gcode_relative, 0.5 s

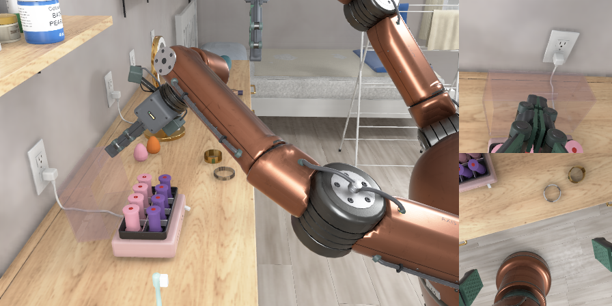R 624 -284 1168, 0 0 -100, 0 -100 0, 138. L 917 -65 1019, 73 -16 -66, -25 -97 -4, 0. Camera 651 722 1410, 3 -89 -45, -100 -3 0

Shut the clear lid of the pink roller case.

T2 G91 G1 X50.3 Y-18.1 Z-20.0 A-2.5 B-4.5 C6.1 S0.1
